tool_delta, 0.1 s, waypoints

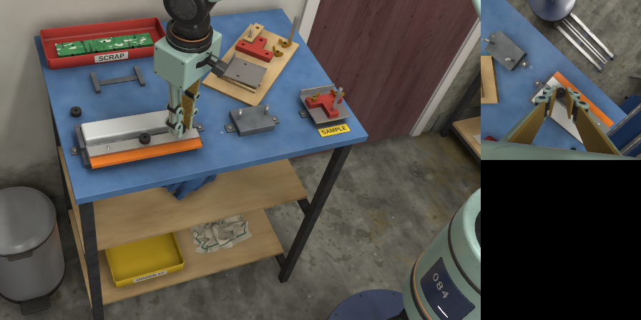R 4 905 845, 0 100 0, -56 0 -83, 24. Camera 1869, 12 76 63, 99 -15 0

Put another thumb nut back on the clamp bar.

R500500510500500499494
